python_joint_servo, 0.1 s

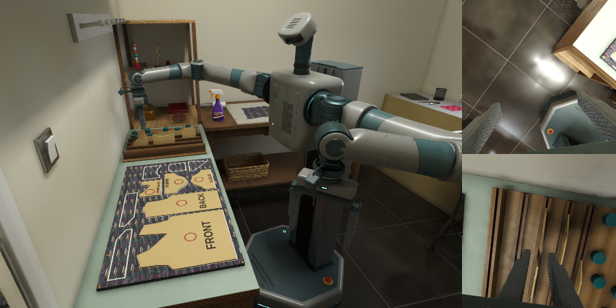R joints 101 64 -103 73 96 -88 19, 626 -587 140, 0 1 -100, -17 -98 -1, 30. L joints 88 99 -77 132 -83 97 -112, 334 511 173, 0 0 -100, 57 -82 0, 128. Torso joints 660. Base. Camera 760 949 679, -35 -83 -44, -92 39 -1
right.servo_j([1.762, 1.111, -1.805, 1.281, 1.677, -1.534, 0.333])
right.gripper.move(0.030)
left.servo_j([1.529, 1.730, -1.346, 2.302, -1.445, 1.699, -1.952])
left.gripper.move(0.128)
torso.move(0.660)
base.move(0.000, 0.000, 0.000)

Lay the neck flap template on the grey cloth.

right.servo_j([1.764, 1.108, -1.808, 1.269, 1.668, -1.532, 0.346])
